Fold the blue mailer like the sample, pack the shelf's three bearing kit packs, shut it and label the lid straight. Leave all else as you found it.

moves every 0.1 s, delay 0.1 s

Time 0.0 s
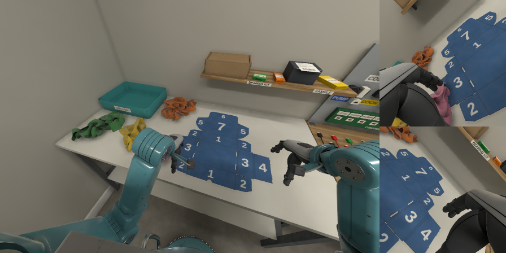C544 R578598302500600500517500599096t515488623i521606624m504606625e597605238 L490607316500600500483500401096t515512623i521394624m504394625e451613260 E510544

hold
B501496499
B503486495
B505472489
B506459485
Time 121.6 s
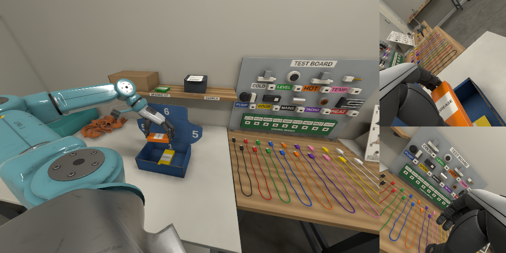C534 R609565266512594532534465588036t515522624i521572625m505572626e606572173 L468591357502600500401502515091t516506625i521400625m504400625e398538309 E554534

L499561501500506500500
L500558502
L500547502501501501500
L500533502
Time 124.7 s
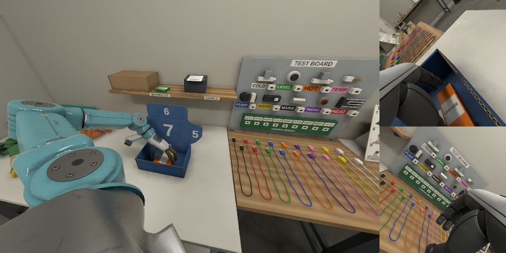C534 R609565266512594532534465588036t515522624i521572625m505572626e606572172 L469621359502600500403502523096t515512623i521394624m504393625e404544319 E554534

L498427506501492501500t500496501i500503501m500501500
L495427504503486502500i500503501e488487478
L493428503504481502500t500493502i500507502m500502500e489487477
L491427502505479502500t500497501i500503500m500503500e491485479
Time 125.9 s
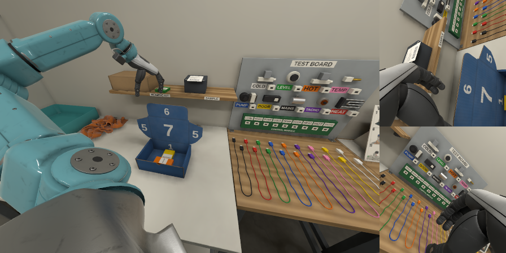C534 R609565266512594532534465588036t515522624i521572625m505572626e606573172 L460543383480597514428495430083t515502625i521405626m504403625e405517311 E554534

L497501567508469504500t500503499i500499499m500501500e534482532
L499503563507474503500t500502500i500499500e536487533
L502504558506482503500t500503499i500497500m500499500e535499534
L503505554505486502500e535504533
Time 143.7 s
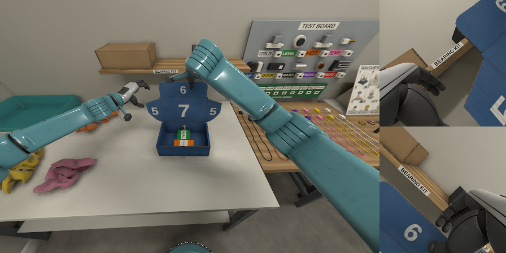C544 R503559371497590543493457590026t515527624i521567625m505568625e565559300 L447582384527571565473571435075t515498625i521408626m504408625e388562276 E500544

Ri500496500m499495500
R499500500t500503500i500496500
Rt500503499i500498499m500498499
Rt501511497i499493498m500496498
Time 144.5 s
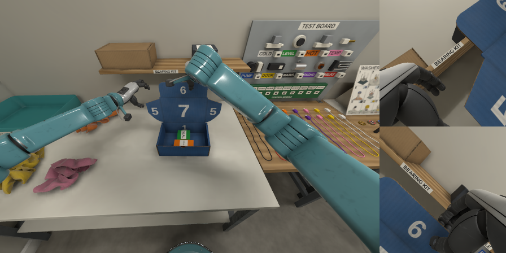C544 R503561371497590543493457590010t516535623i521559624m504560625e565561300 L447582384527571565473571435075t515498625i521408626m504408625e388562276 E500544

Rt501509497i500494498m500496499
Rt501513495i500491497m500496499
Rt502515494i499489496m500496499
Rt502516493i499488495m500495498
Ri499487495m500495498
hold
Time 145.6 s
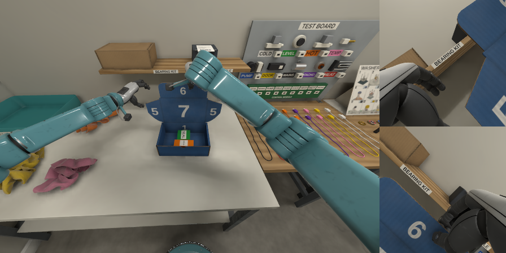C544 R502561369497588548493452587000t516542622i520555624m505554624e567563299 L447582384527571565473571435075t515498625i521408626m504408625e388562276 E500544

R500510483515500501500e515519491
R500515482517500501500e516522489
R500520484518500501500e514526487
R500525486519500501500e512528484 L500501501
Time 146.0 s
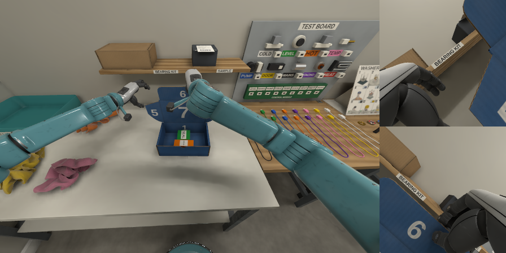C544 R503562363495574567494433574000t517543621i522555624m505555624e573571296 L447582384527571565472571435075t515498625i521408626m504408625e388562276 E500544

R500529490519500501500t500513495i498483493m500492496e511528483
R500532493516500501500t501510497i498485495m500493497e508525483
R498531497t500505499i497487495m500493497
R497524500499500499500t500504499i498491497m500495498
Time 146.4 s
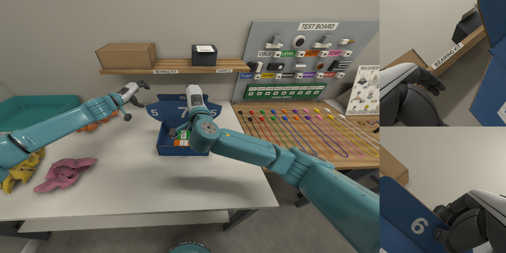C544 R503568358493552585497415552000t517547620i524558626m504558625e577581290 L447581384527571565472571435075t515498625i521408626m504408625e388562277 E500544

R498516499495500499500t501504498i500498499m500498499
R498516498493500499500t501505497i501501500m501500500
R499517499492500499500t501504497i501502500m500501500
R499518501491500499500t501505497i501500500m500499499
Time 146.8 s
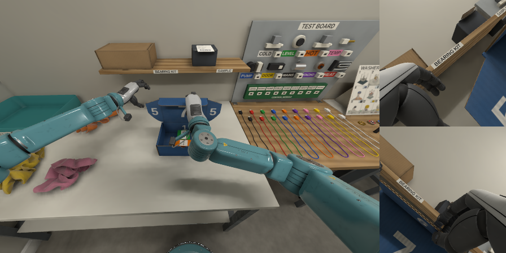C544 R502575356494555584496416554003t516542622i523559625m504560626e577584287 L447582384527571565472571435075t515498625i521408626m504408625e388562276 E500544

R499520502490500499500t501505498i501500500
R499522503489500499500t501504497i501502499m500498499
R499523505488499499500t500494500i500507499m500503499e499499502
R499522507488499499500t500497499i498501498m500495498e499497503
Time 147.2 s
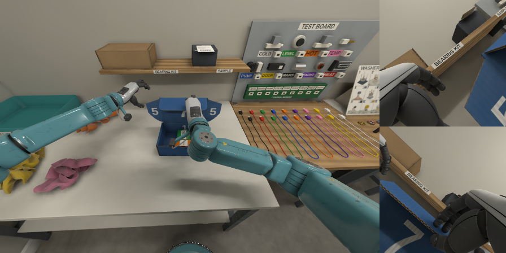C544 R502580356495563578496422563016t516536623i525565626m504569627e576585287 L447582384527571565472571435075t515498625i521408626m504408625e388562277 E500544

R500516508490500499500t499487502i497505500m500500498
R500513507492500500500t499490502i498502500m500500499
R501511506494500500500t499487502i499507501m500507500
R502506503498500500500t500495501i499503500m500504500
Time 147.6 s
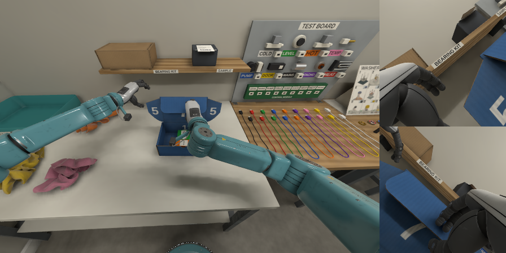C544 R502587358495572569494431572027t515527623i522569625m504569624e576584288 L447581384527571565473571435075t515498625i521408626m504408625e388562276 E500544

R507489486506500500500t500492500i499508500m500509500
R515471470512500501500t500497500i499503500m500503501
R531465467510500501500t500493500i500507500m500508501e533496492
R546470476t500497500i500502500m500504500e544488490
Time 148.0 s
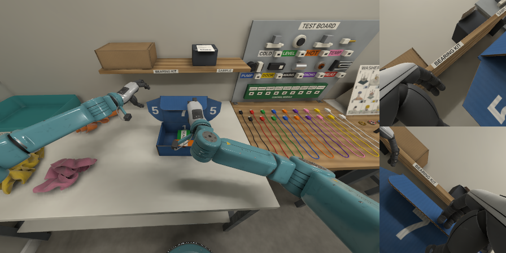C544 R505582352494567574495426567043t515519624i521577625m504577625e580585285 L447582384527571565473571435075t515498625i521408626m504408625e388562276 E500544

R556483494t500492500i500506500m500507500e552485484
R560496511t500497500i500501500m500501500e554484477
R559505524t500493500i500506500m500505500e551482474
R553508532499498500500t500498500i500502500m500501500e542480476
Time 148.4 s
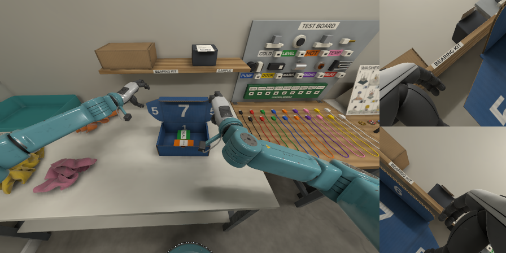C544 R527575348494565576495424564055t515512624i521582625m504583625e601580279 L447582384527571565473571435075t515498625i521408626m504408625e388562276 E500544

R538510544498492499500t500493500i500507500m500506500e528480487
R522511556496486499500t500498500i500502500m500501500e512480501
R509510563495482499500t500493500i500507500m500506500e498479515
R501508560495481499500e489476524
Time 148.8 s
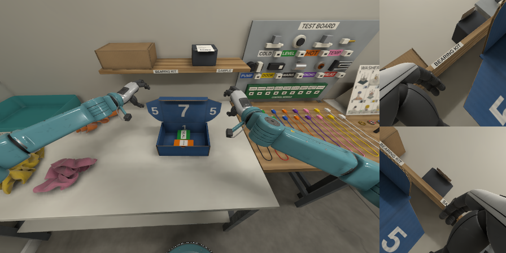C544 R544580370484568572485427566065t515507624i521587626m504587625e613569275 L447582384527571565473571435075t515498625i521408626m504408625e388562276 E500544

R499504537497487499500i500504500
R499500514
hold
hold
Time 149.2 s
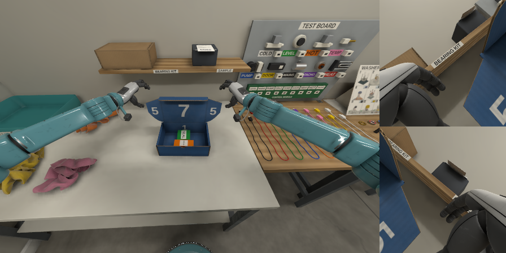C544 R544581382474571566474429566074t515502624i521592626m504591625e610564280 L447582384527571565473571435075t515498625i521408626m504408625e388562276 E500544

hold
R499500500
hold
R498500500
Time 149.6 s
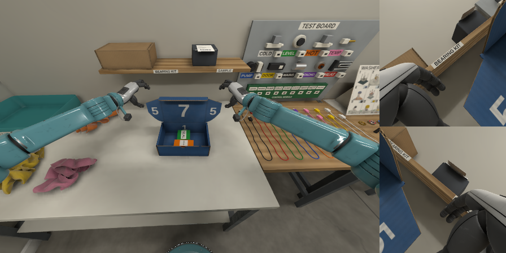C544 R543581382474571566474429566074t515502624i521592626m504591625e610565280 L447582384527571565473571435075t515498625i521408626m504408625e388562276 E500544

R498500500
hold
hold
R494500499 L507500500
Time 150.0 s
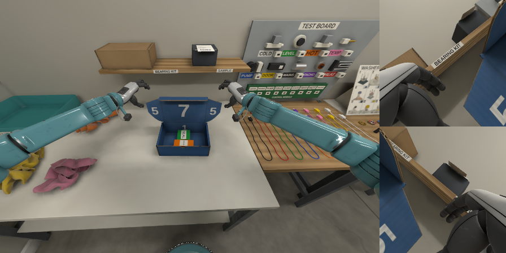C544 R543581382474571566474429566074t515502624i521592626m504591625e610565280 L447582384527571565473571435075t515498625i521408626m504408625e388562276 E500544

R487500498 L513500500
R485500499 L514500500
R488500499 L511500499
R492500497 L508500497
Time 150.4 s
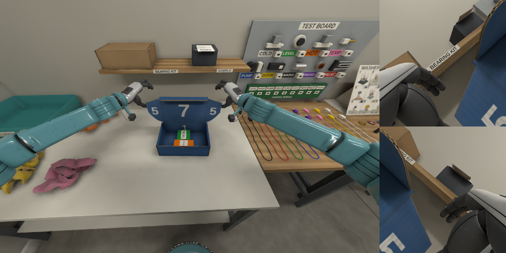C544 R538581382474571566474429566074t515502624i521592626m504591625e608566282 L452582384527571565473571435075t515498625i521408626m504408625e390563277 E500544

R495500494 L505500494
R496500491 L503500491
R495500488t502500500 L503500488
R493500485t504500500 L506500485
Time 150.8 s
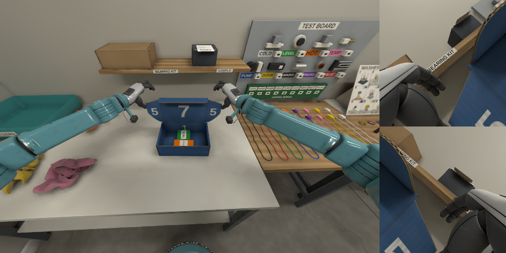C544 R536581379475571566474429566075t512502624i521592626m504591625e608567281 L453582381527571565472571435076t514498624i521408626m504408625e390564277 E500544

R491500484 L508500484
R488500483500500501500t507501501 L511500483t504499500
R484500483t508502501 L515500483t506498501
R481499484t510503501 L519500484t508497501
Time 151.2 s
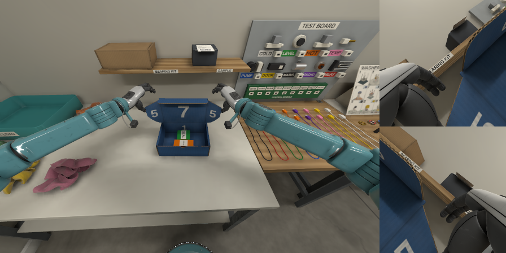C544 R533581373475571566473429566077t510500624i521592626m504591625e609568279 L456582374527571565472571435077t510500624i521408626m504408625e388566274 E500544

R480500486t509504501 L520500486t509497501e503505501
R479501490t507503501e490505506 L521501489t508497501e506505504
R479501492e489504507 L522501492500500499500t506497500e508506505
R481501492 L520502492
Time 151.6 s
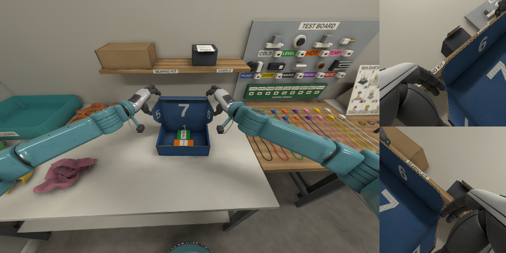C544 R525581367475571566474429566075t518502625i521592626m504591625e607571280 L464581369527571565472570435076t516498624i521408626m504408625e388568274 E500544

R484502491t500503500i500498500m500498500 L516502491t501497500i500502500m500502500
R490504490t498504500 L510503490t499495500
R496505490t498511500i500493500m500496500 L505504490t499488501i500507501m500504500
R498506489t500520500i500487501m500494500 L502506489t500479500i500512501m500506500
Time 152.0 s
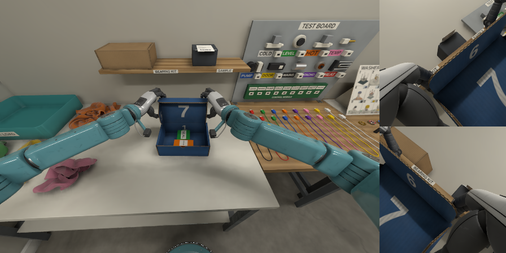C544 R520582363475570566474429566072t515504625i521592625m504590625e603573282 L469583365527571565472571435073t515497624i521408625m504409625e391570274 E500544

R499508488t502525498i500483500m500492499 L501508489t502475498i500516500m500507499
R499510488t502520498 L501510488t502479497i500513499
R499512487t503521495i500481497m500488499 L501512487t503478495i500518497m500512499
R499513486t502515496m500488499 L501513486t502485496m500512499
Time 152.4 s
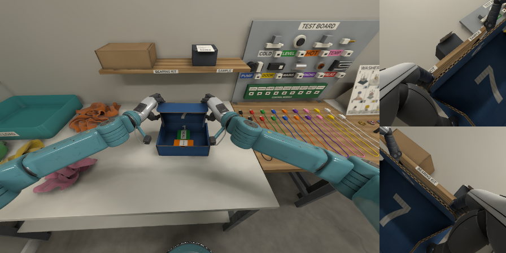C544 R519585358474570566474429566041t514525624i521580626m504581624e604576279 L470586360527571565473571435041t514475623i521422625m504417624e390573272 E500544

R499515486t502508498m500490499 L501515486t502492499i500510499m500510500
R499516486t501501500i500493499m500495500e502508492 L501515486t501499500i500505499m500505500
R500517486t500499501i500496500e503507492 L500517486t501501501i500502500
R500518488i500499500m500501500 L500518488t501500500i500500499m500499500
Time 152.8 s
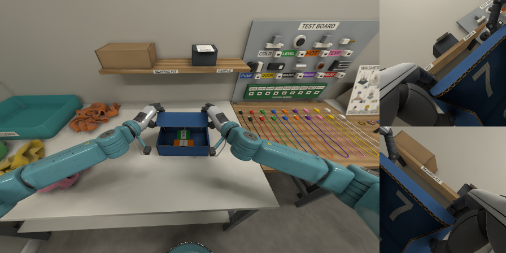C544 R519591352474570566474429565025t515531622i521571624m504570624e605579276 L470591354528570565473571435024t514469622i521430624m504429624e388577267 E500544

R500518490t500502499i500501500 L500518490t500498499i500501500
R500517492t501501499i500502500m500503500 L500517491t501499499i500499500m500498500
R501516493m500502500 L500516492t501500500m500498500
R500510496m500501500 L500511496m500500499
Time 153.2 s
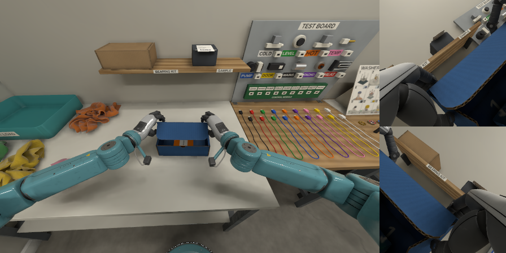C544 R519598348474571566474429566027t513531622i521573625m504572624e606583272 L470598349527570565473571435026t513468621i521428624m504428624e388581263 E500544

Rm500499500 Lm500501500
Lt502500500
Rt503501500 Lm500501500
R502499499t503499500i500501500m500502500
R513492489t503498501i500503500m500503500 Lt503500500i500502500
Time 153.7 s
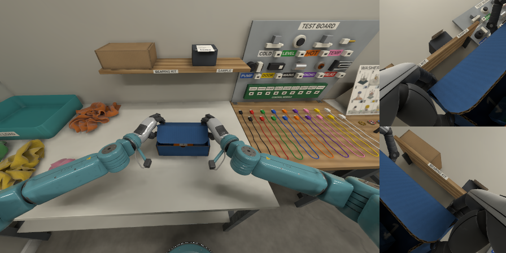C544 R519599347474571566474429566027t513530622i521574625m504571624e606585271 L469600348528571565473571435026t513469622i521428624m504428624e388582261 E500544

R523484476
R516480463500501500500t502499500i500501500e522489485
R499481459500503500500t500497500i500499500e505499494 Lt503499500
R476483473500509500500t499498500i500498500e470519515
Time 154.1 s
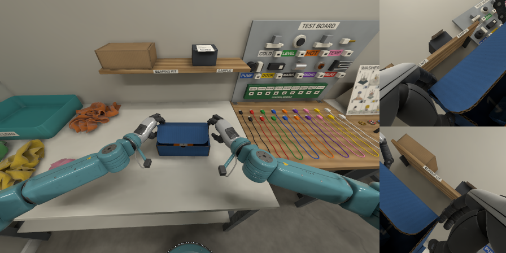C544 R525594337475571566474429566032t516528622i521577625m504574624e613581265 L469600348528571565473571435026t514469622i521428625m504428624e388582261 E500544

R458485492500516500500t499495501m500501501e435532533 Li500502500
R449487505500519500500t499493501i500500501m500502501e413531538
R450488508500518500500t500493501m500502501e413519531 Li500503499
R469492505500512500500t500494501i500501500
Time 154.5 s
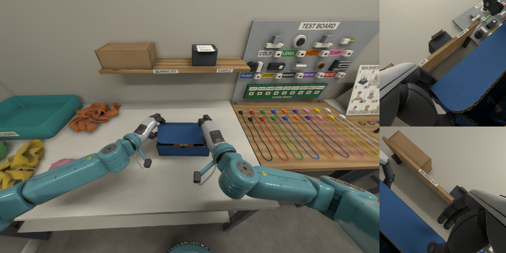C544 R511587332488570570488429569037t515523623i521575625m504575624e591591275 L470600348528571565473571435026t515469622i521428625m504428624e388582261 E500544

R489497502
hold
R500500500 Li499504499
hold
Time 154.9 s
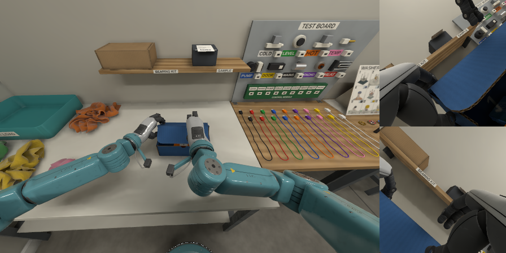C544 R504585333495570571495429570043t515518624i521576625m504576625e577593280 L469600348527571565473571435026t515469622i521428624m504428624e388582261 E500544

R501506504
R503517510 Li500504500
R503522512
R502520510 Lt502498500i500505500m500501500
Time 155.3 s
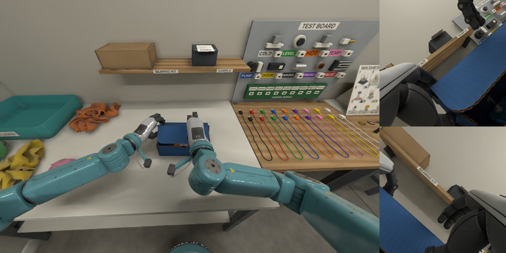C544 R504588335495570571495429570044t515518624i521576625m504576625e578594279 L470600348527571565473571435026t515469622i521428624m504428624e388582261 E500544

R501517510499500500500t500499500 L497499500t501502500i500500499m500497500
R500515511498500500500 L491498500t501502500i500499500m500497500
R500514512495500500500 L481492498499500500500t501502500i500498500e485483493
R500513511492500499500t500499501 L470484495498500501500i500498500e476472489
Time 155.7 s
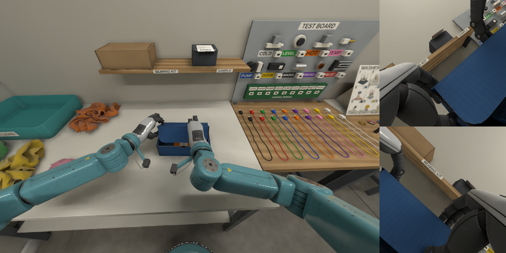C544 R504596339495571570495430571044t515518624i521576625m504576625e579595277 L468600348527571565473571435029t515472622i521429624m504426624e387581260 E500544

R500512509488500499500t500499501i501500501e497494507 L471483497495501503500t500505501i500498500e477466493
R500511506484500499500e495493509 L481488502490502505500t499507502i500497501m500498501
R500509503481500499500 L489492507487502506500t499508502i500497501
R500508500481500499500i500499500 L493495508485502507500t500506501
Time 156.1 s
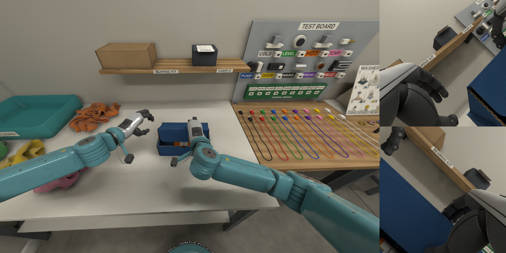C544 R504601342496582557494443582047t515515625i521578626m504577625e578593280 L457594347525577559469564430035t515476623i521426625m504425624e379568259 E500544

R499507498482500499500 L494496508485502507500t500504500i500499500
R499507497484500499500i500499500m500501501 L495496508485503507500t500503500
R498505493486500499500t500501499i500501499m500502500 L495496508485503507500
R496503486487500499500t500502499m500501500 L495495508485502507500
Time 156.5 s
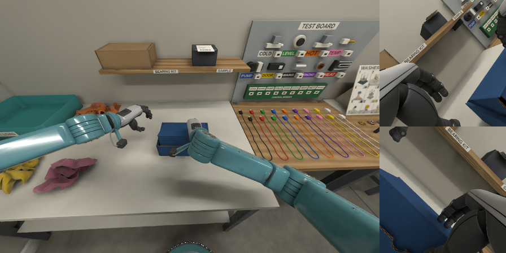C544 R504604341497594534494466594049t515514625i521578626m504578625e574591283 L454593350518590540461544419043t515482624i521424625m504424625e378557265 E500544

R496505482489500499500t500497499i499504499m501503500 L495496507485502507500
R498508485491500499500t500497500 L495496507486503507500
R499511491493500499500i500502500 L498497507487505507500
R500512496496500500500m500498500e501501499 L500499507489508507500t500499500
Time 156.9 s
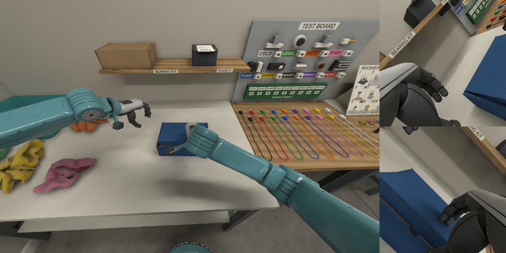C544 R503606334499598518494482598054t515513624i521581625m504584626e571591283 L451591352509598520454522414044t515483624i521424625m504424625e382550273 E500544

R500511498498500500500m500497500 L503500507493512506500
R500509499m500496500 L505501505497514504500
R500506500 L507502504501515503500t500498500i500501500
Ri500499501m500498500 L508503504502516502500t501494500i500504500m500501500e506499506
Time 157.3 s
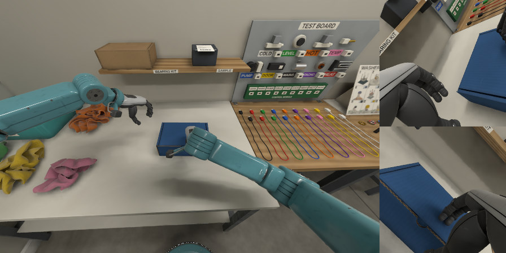C544 R503611333499599514494486599056t515512624i521582625m504584626e571592282 L452591354503600508439508421043t515482624i521424625m504424625e387547279 E500544

R501486503503500500500t500502500 L508503504502516502500t500499500i500501500m500500501
R503463509509500501500t500506500i500496500m500498499 L508503504503516502500t500495500i500503500m500502500
R505449519517500501500t500512499i500492499m500496499 L507504503503516502500t500501500i500501500m499500500
R507450528523501501500t501520497i500487498m500493499e510482512 L507503503503516502500i500500501
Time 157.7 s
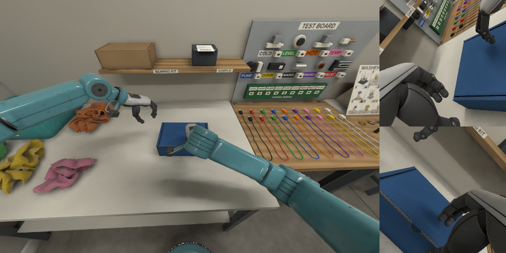C544 R503604334499598520494480598052t515514624i521580626m505582625e571590284 L456592356502599511422508438038t515479624i521426625m504424625e390548282 E500544

R508454534526501501500t499500500i500498500m500496500e513484510 L508503503503515502500i500499500m500501500
R508455536527501502500t500498501i500500501m500499501e513486507 L508504503502515502500m501500500
R509456536527500502500t500501500i500498500m500498500e512488506 L508504503502516503500m500502500
R509456536527500501500t500498500i500501500m500499500e511489505 L508503504503516502500m500500501
